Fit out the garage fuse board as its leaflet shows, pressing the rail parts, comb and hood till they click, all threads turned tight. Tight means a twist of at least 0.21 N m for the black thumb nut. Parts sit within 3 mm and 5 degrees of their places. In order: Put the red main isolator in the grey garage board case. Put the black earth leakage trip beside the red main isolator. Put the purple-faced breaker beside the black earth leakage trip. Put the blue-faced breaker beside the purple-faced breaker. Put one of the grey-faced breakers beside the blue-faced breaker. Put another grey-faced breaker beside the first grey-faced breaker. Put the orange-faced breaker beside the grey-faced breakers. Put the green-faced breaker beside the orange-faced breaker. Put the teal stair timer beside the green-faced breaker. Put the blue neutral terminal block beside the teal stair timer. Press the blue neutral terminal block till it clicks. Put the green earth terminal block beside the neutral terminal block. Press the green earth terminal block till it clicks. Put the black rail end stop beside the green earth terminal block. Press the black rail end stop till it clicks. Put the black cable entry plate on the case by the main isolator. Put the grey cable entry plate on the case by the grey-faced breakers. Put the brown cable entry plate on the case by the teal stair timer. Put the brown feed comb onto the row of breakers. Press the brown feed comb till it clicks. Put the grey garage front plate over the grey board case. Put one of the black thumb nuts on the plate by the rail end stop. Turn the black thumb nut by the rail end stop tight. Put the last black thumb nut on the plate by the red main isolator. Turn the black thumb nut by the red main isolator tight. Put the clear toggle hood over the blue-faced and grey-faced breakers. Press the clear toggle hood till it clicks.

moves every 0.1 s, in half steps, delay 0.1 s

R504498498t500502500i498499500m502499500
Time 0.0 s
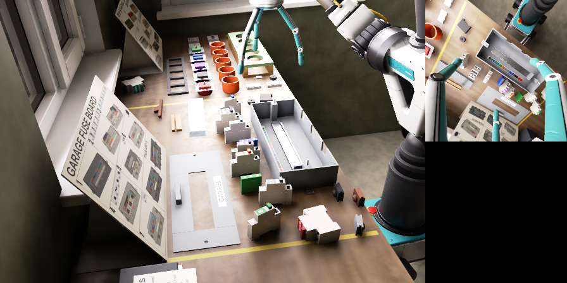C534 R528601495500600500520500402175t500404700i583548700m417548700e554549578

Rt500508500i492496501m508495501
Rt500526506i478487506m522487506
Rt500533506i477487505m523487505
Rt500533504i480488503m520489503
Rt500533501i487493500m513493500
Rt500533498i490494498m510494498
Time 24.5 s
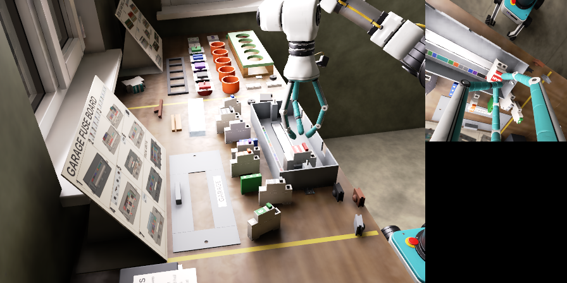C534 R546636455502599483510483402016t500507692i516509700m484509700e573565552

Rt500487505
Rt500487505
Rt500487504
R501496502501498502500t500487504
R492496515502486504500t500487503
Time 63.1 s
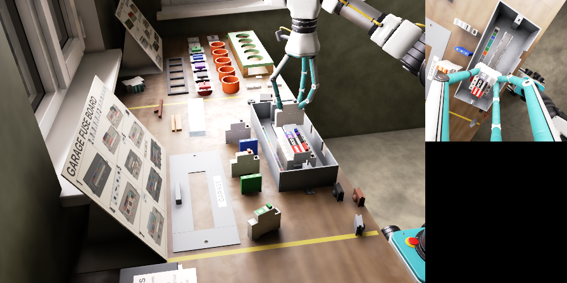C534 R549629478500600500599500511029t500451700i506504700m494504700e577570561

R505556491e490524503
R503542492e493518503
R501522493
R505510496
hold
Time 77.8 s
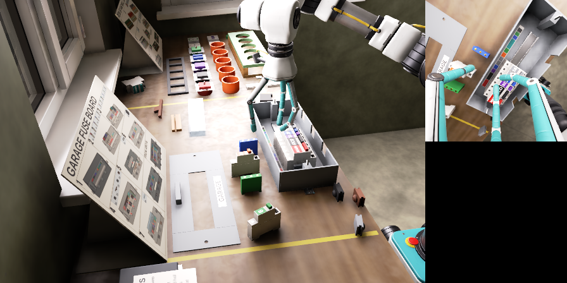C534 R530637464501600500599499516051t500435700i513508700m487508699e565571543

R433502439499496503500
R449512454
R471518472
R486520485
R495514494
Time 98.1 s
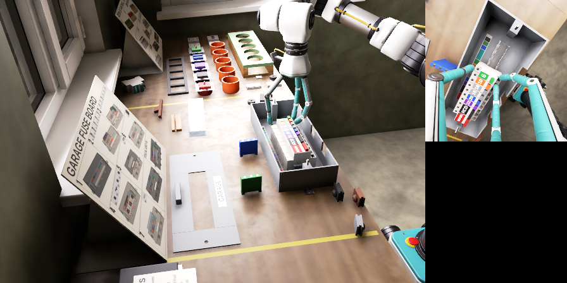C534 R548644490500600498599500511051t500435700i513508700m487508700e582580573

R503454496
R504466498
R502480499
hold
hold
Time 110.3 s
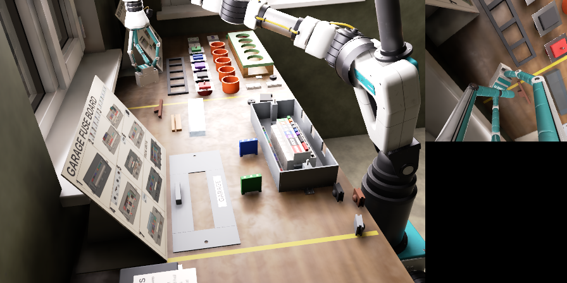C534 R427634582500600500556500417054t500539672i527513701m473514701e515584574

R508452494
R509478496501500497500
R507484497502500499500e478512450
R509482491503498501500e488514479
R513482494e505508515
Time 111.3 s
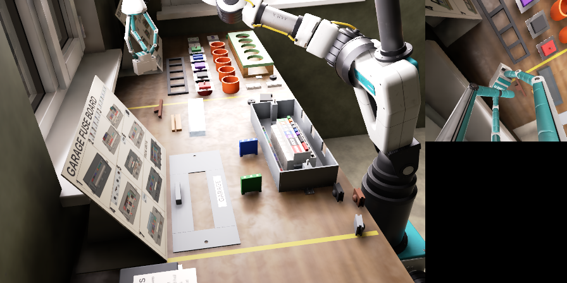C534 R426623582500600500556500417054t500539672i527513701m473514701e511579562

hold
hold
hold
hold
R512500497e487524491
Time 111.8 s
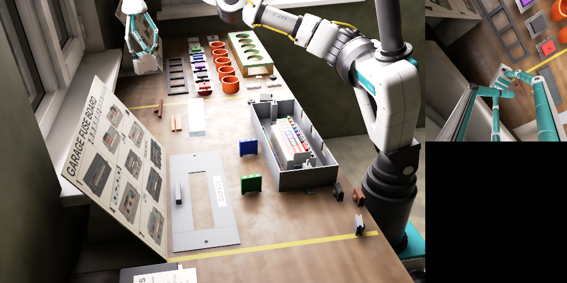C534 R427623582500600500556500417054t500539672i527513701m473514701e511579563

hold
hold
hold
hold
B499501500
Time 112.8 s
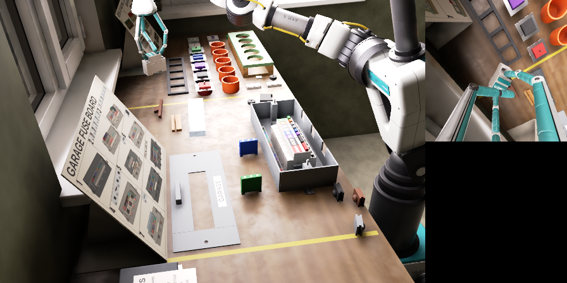C534 R441623578501600499555499417054t500539672i527513701m473514701e525580556

R517500490502500499500 B452525498
R518500496 B457522498
B467516499
B481509499
R503504501
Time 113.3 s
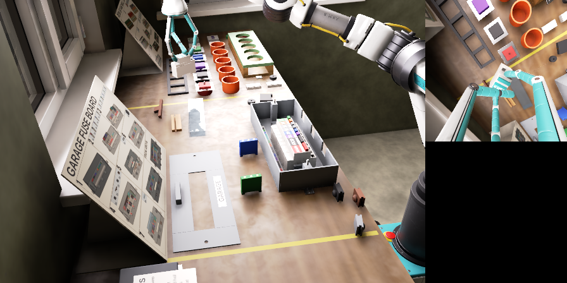C534 R464622569501600500555500416054t500539672i527513701m473514701e546578551

R502504504498500501500
R502500499e484530481
R507494497e489522487
R510490493e492516488
Re496512497
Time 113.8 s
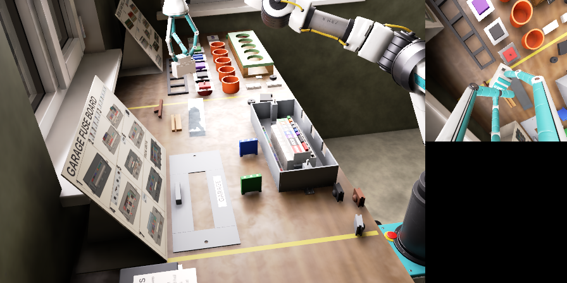C534 R463623571500600499555499416054t500539672i527513701m473514701e546581549

hold
hold
hold
R513500494
hold
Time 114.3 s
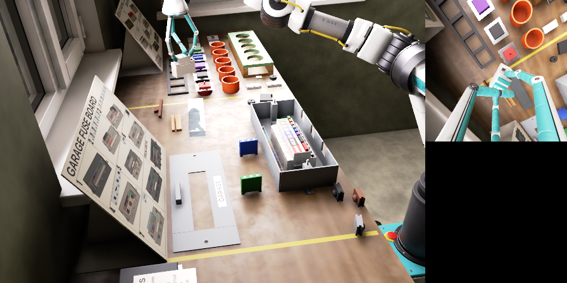C534 R463623570500600500555500416054t500539672i527513701m473514701e545581548

hold
R524508491499504498500e530474543
R532502478500504500500e553456570
R541494469501504502500
R553490454502506504500e560482582
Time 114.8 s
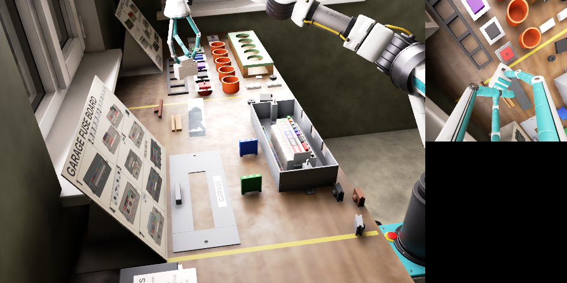C534 R466624569501600500553499415054t500539672i527513701m473514701e550576555

R570498438501510502500e561496586
R586498425501514502500e563504585
R600498417500516500500e561502571
R603502410499518498500e554500556
R607502409498518496500
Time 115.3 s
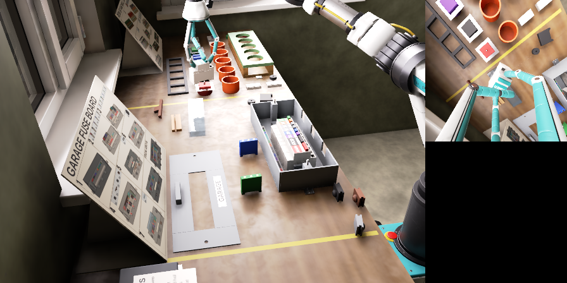C534 R482624555499600501545502411054t500539672i527513701m473514701e566572575

R607502409496518497500
R607502409496518497500
R605504409498518496500
R606504411498518496500
R606504411499518498500e521494512
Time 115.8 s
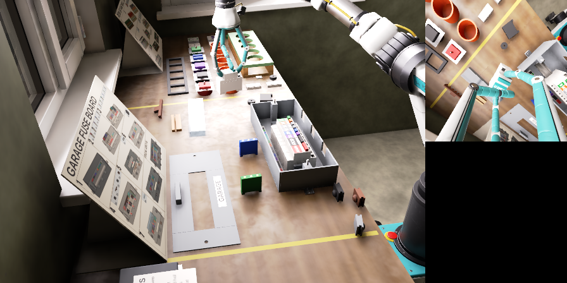C534 R505625535499600501532501405054t500539672i527513701m473514701e577572584

R608504410499518498500e511502508
R606502411499518498500e502506504
R604506412498518496500
R599516415498518496500
R595530416498516496500
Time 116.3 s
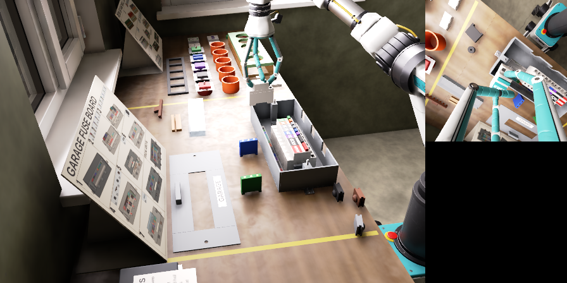C534 R531628514500600501517501401054t500539672i527513701m473514701e580571586

R579546429499514498500
R556556446499510498500
R535554466
R517544481
R508528489e496508502
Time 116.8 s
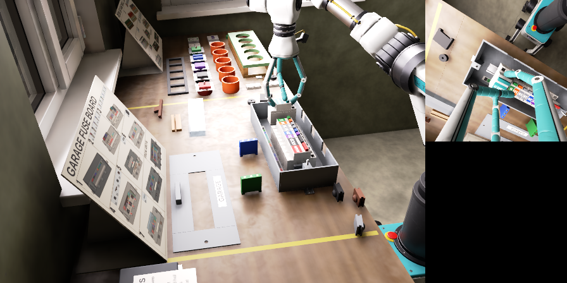C534 R542639503500600501510501401054t500539672i527513701m473514701e576572584

R504514494
R503504496
hold
hold
hold
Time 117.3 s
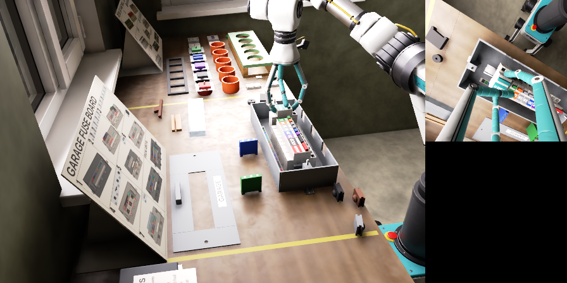C534 R543642502501600501510501401054t500539672i527513701m473514701e576572584

hold
hold
hold
R499496498
R496496497
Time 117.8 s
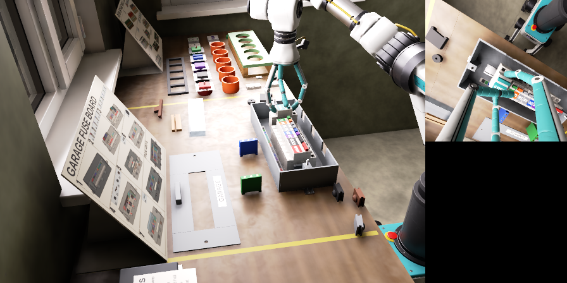C534 R543642502501600501510501401054t500539672i527513701m473514701e576572584

hold
R501496497
hold
hold
R499504489498502501500
R498512481496502500500
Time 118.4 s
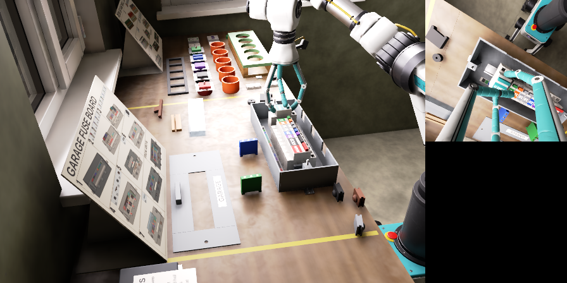C534 R542642502501600501510501401054t500539672i527513701m473514701e576572583

R498520481496502500500
R500522487
R503522492
R503522496
R504524498
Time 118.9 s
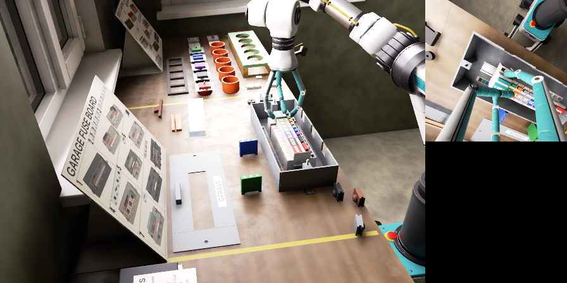C534 R541647499501600499509498400053t500539672i527513701m473514701e574573583

R502526499
R502532499
R500538500i495500500m505500500
R501538502m506500500
R500534504
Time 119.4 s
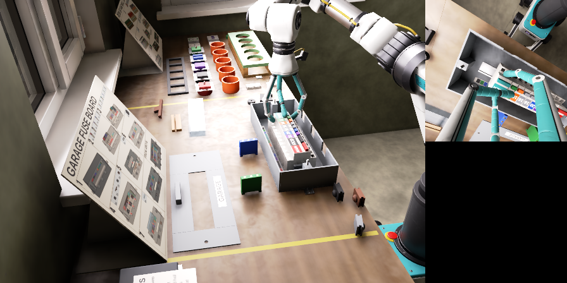C534 R542649499500600497509497400052t500539672i527511699m473511699e574575583

R500520504
R500506504
R502498504i496501501m504501501e503490496
R503492501e503490496
R504492500
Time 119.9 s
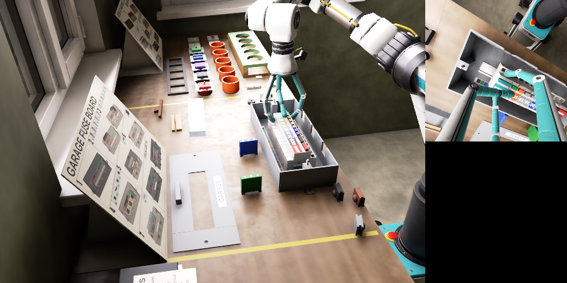C534 R541648499501600497509497400053t500539672i528513700m473514700e574574583

hold
Rm504498499
R504494498
Ri496499500m505498500
Rm505499500
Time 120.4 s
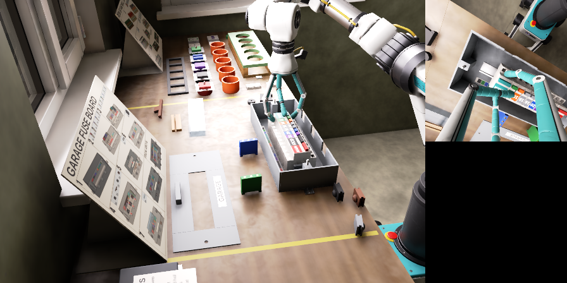C534 R541648499501600498509498400054t500539672i527513700m473514700e574574583

hold
Ri508505500m492505500
Ri509505500
Ri509505500m491505500
R502500499i506504499m495503499
Ri502503499m498502499
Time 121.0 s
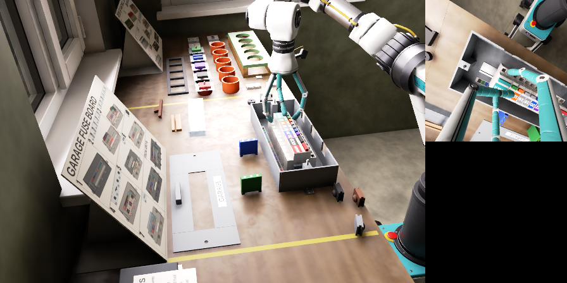C534 R541648499501600498509498400068t500539672i536519701m464519701e574573583

Ri500502499
hold
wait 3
R501484497
R501468497
R503448496
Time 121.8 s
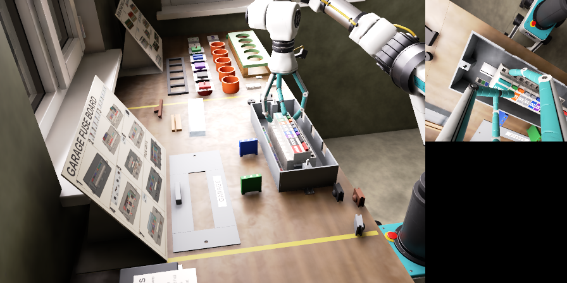C534 R541647500501600498509498400070t500539672i537521700m463521700e574573583

R504438498
R504444498
R504458498
R501476497
hold
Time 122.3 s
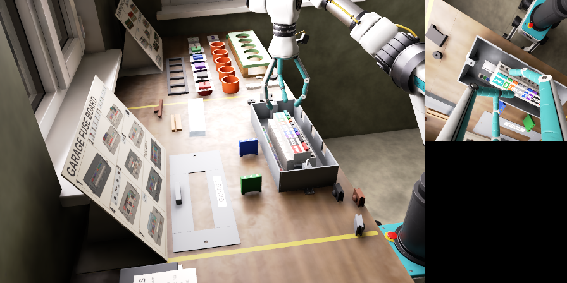C534 R542636499501600498509498400070t500539672i537521700m463521700e576570582

hold
hold
Rt500490509i491495500m509495500
Rt500490508
Rt500490508i492496500m509496500
Rt500489508i492496500m508496500
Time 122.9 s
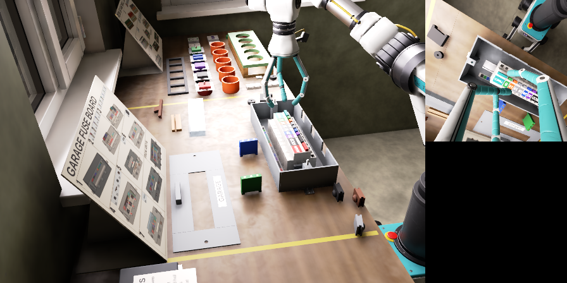C534 R541635499501600498509498400055t500531679i531517700m470517700e576570582

Rt500489507i492496500m508495500
Rt500489507i492496500m507496500
Rt500488507
R504498498t500488506
Rt500488506
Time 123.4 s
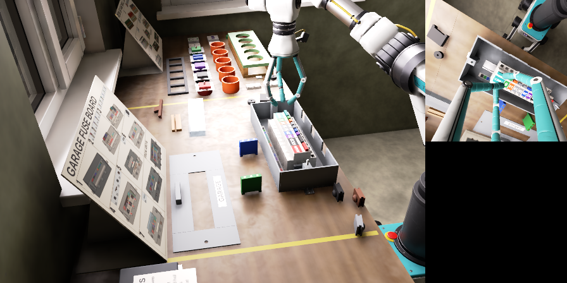C534 R541635499501600498509498400027t500514690i520512700m480512700e576570582

Rt500490504
Rt500490503
Rt500492502
Rt500492502
R501498497500498500500t500492501
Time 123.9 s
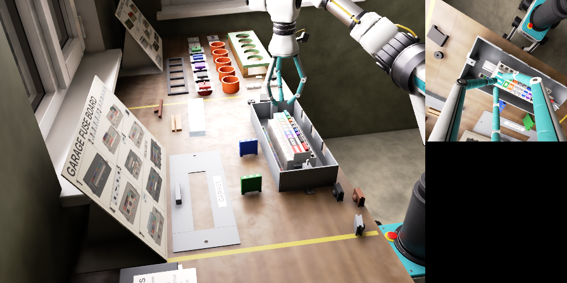C534 R542635499501600498509498400020t500495697i519512700m481511700e576570582

R493500490500486500500t500492501
R482502482500472500500t500492501e484498485
R469504468501448502500t500492501
R458504458501428502500t500492501
R450506451501416502500t500492501
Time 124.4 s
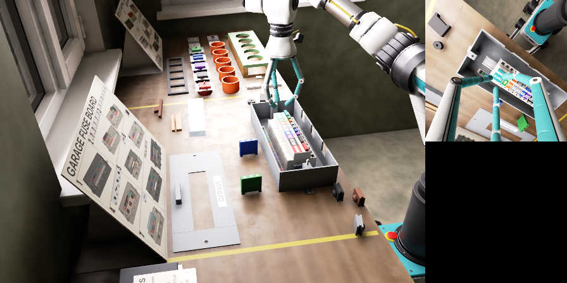C534 R539636497501600498525498403028t500483699i519512700m481511700e573569579

R446508448501412502500t500492500
R447508450499410503500t500492500e451512453
R447506450499408503500t500492500e454510451
R447506450499410503500t500492500e457510452
R447508450501410502500t500492500
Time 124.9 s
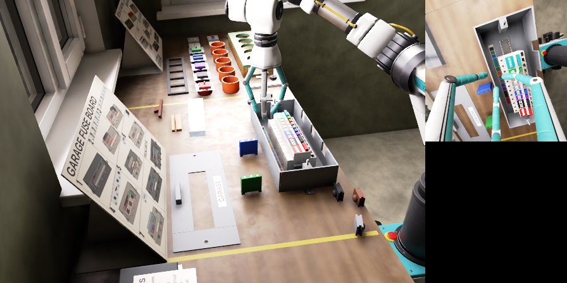C534 R525638485501600499584499446038t500468700i519512700m481511700e559571565

R450510451501414502500t500493500
R453516454499418503500
R461526461499432503500
R470532470499448503500
R484532481499468503500
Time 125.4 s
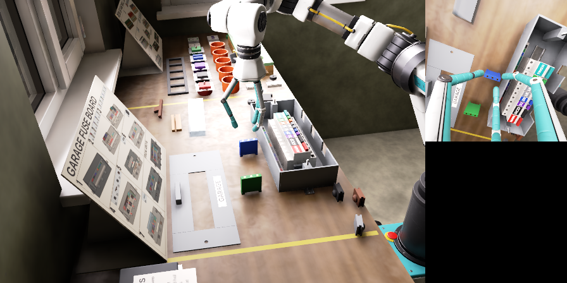C534 R515641476501600500600499500044t500460700i519512700m481511700e552574557

R493526490
R500516496501494502500
R502506499
hold
hold
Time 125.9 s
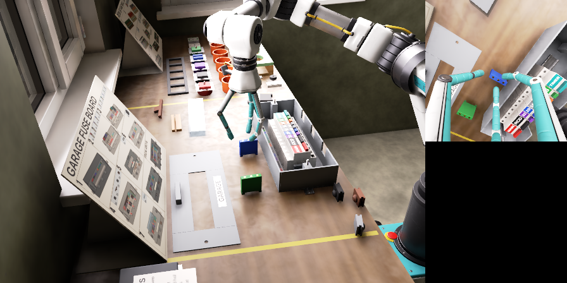C534 R513647474500600500599500515044t500460700i519512700m481511700e550577555

R502498499
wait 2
R503512496500502500500
R505526496499502498500
R505534496
R504528498
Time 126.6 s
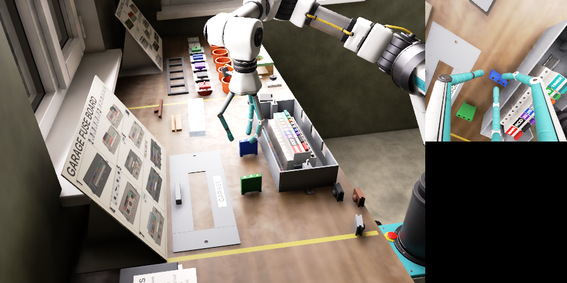C534 R513650473500600500599500514044t500460700i519512700m481511700e549579555

R504516498
Re501500502
hold
hold
hold
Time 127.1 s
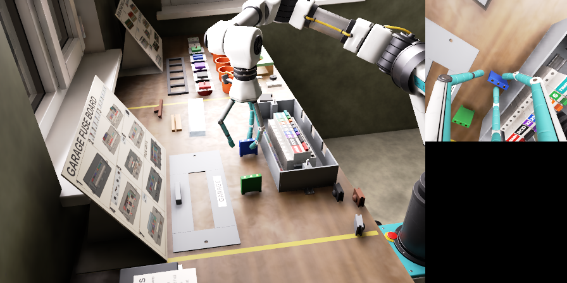C534 R513653473501600500599500514044t500460700i519512700m481511700e549579555

Ri495497500m505497500
Ri496497501m504497501
Ri496497501m504497501
Ri495497500m505497500
Ri494496500m507496500
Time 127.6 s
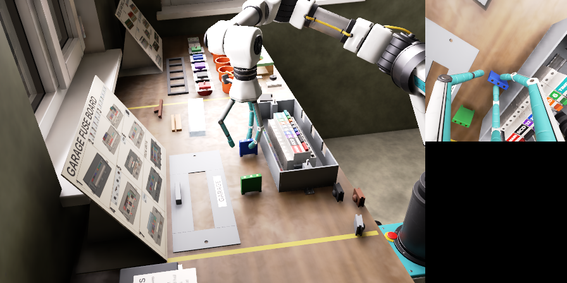C534 R513653473500600500599500514035t500460700i514508701m486508701e549579555

Ri493496499m507496499
Ri493496499m507496499
Ri491496498m509496498
Ri490497497m511497497
Ri488498496m513499496
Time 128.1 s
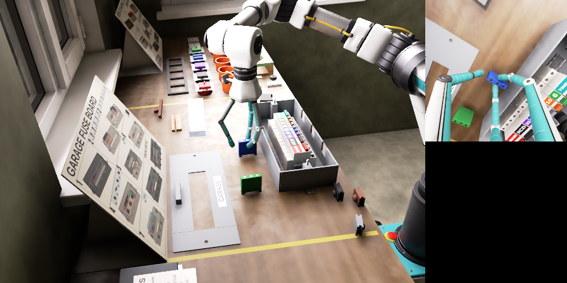C534 R513653473500600500599500514029t500460700i511504701m490503701e549579555

Ri487500496m514501496
Ri486501496
hold
R501496497
R495490498
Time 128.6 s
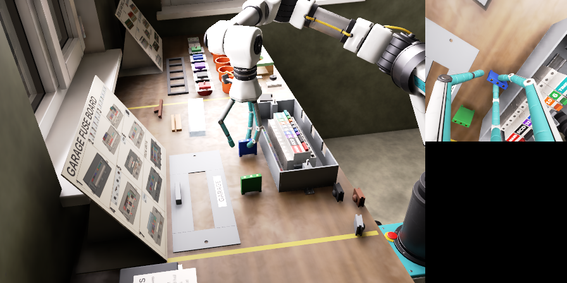C534 R513653473500600500599500514029t500460700i510505701m490505701e549579555

R488484497
R478490495
R475500494
R482508495
R492508497
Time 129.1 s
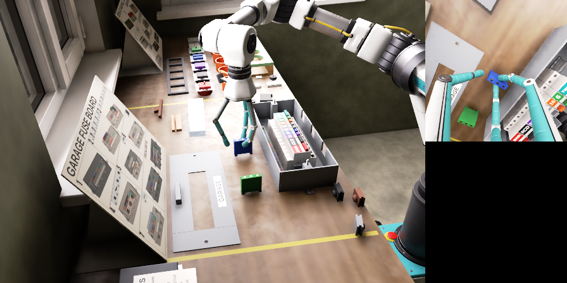C534 R509653473501600500599499514029t500460700i510506701m490505701e548579553

hold
hold
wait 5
R502500499i504503499m495503499
Ri504502499m496502499
Ri504502499m496502499
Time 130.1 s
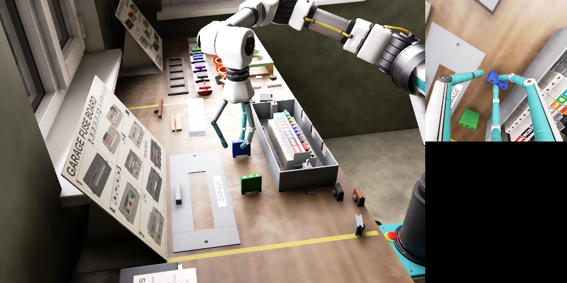C534 R508654473501600500599499514033t500460700i513507700m487507700e548580553

Ri506503500m494504500
Ri506503500
Ri504503500
hold
hold
hold
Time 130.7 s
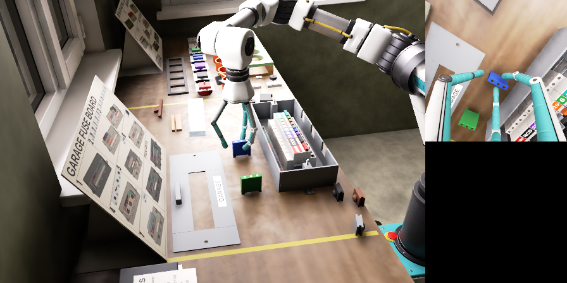C534 R508654473501600500599500514043t500460700i519511700m481511700e548580553

R503484496
R503468496
R503448496
R502436499
R502442499
R502458499
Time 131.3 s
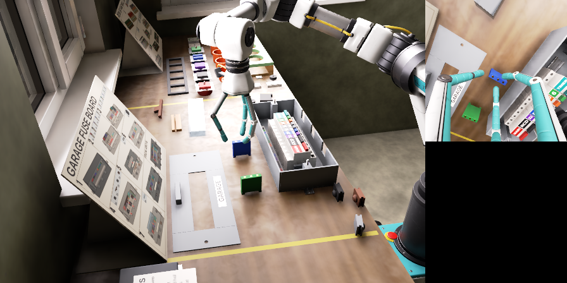C534 R508646473500600500599500514043t500460700i519511700m481511700e549577552

hold
hold
R504496498
hold
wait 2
Rt500508500i506503500m495503499
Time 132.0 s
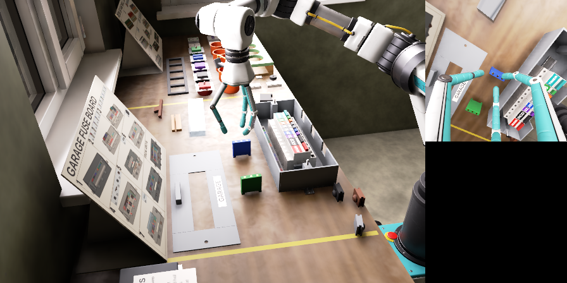C534 R508641473500600500599500514043t500460700i519511700m481511700e549575552

Rt500507501i507504500m494503500
Rt500512498i507504500m494504500
Rt500512498i507504500m493504500
Rt500512498i507504500m493504500
Rt500511497i507504500m493504500
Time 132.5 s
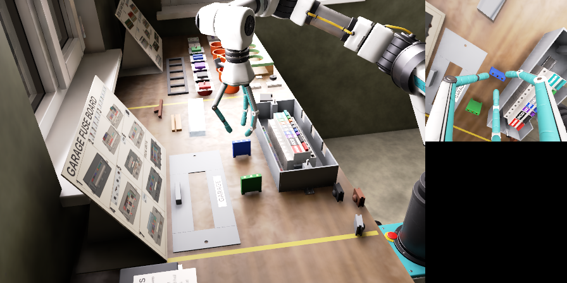C534 R508641473500600500599500514047t500478698i530517700m471517700e549575552

Rt500511497i507504500m493504500
Rt500511497i506504500m493504500
Rt500511496m494503499
Rt500511496
Rt500511496
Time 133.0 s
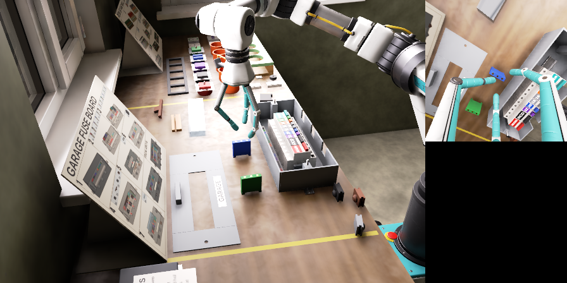C534 R508641473501600500599500514049t500494693i538522700m462522699e549575552

Rt500511495
Rt500510495
R501496497500498500500t500510495
R503498496500486500500t500510494
R505500496501468502500t500509495
